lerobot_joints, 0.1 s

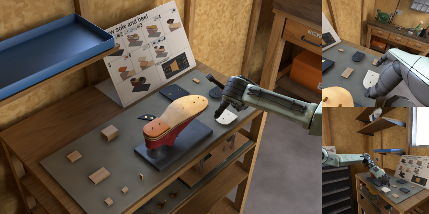R joints -1 -3 90 -42 -78 114, 515 -137 878, 36 -7 -93, -19 -98 0, 60, tips 20 2 149, 20 110 150, 8 53 90, -13 49 80. Torso joints 834. Camera 99 874 1808, 43 -62 -66, -82 -58 1
{"j1.pos": -0.5, "j2.pos": -2.6, "j3.pos": 89.5, "j4.pos": -41.5, "j5.pos": -78.2, "j6.pos": 114.4, "grip.pos": 52, "thumb_x.pos": 19.6, "thumb_y.pos": 1.8, "thumb_z.pos": 148.7, "index_x.pos": 19.6, "index_y.pos": 109.7, "index_z.pos": 150.1, "middle_x.pos": 8.1, "middle_y.pos": 52.5, "middle_z.pos": 90.0, "ring_x.pos": -13.4, "ring_y.pos": 48.6, "ring_z.pos": 80.0, "t1.pos": 834.0}

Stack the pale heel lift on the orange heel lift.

{"j1.pos": 0.3, "j2.pos": -2.0, "j3.pos": 85.9, "j4.pos": -42.0, "j5.pos": -74.9, "j6.pos": 116.2, "grip.pos": 52, "thumb_x.pos": 19.6, "thumb_y.pos": 1.6, "thumb_z.pos": 148.7, "index_x.pos": 19.7, "index_y.pos": 109.9, "index_z.pos": 150.1, "middle_x.pos": 8.1, "middle_y.pos": 52.5, "middle_z.pos": 90.1, "ring_x.pos": -13.4, "ring_y.pos": 48.6, "ring_z.pos": 80.1, "t1.pos": 834.1}
